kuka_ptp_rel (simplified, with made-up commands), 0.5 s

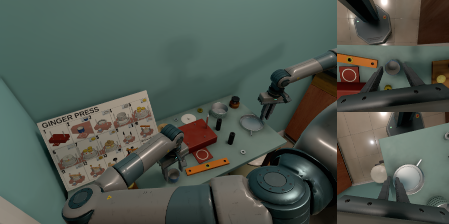R joints 92 71 -117 132 -108 71 -86, 410 -367 52, 0 0 -100, 50 87 0, 18. L joints 68 55 -88 132 -111 86 -102, 429 249 46, 0 0 -100, 0 100 0, 70. Torso joints 869. Base. Camera 52 491 841, 62 -39 -68, -56 -83 -4

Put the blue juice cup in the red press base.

L: PTP_REL {A1 -1.03, A2 -0.19, A3 -0.46, A4 -0.67, A5 -1.31, A6 -0.73, A7 -0.23}
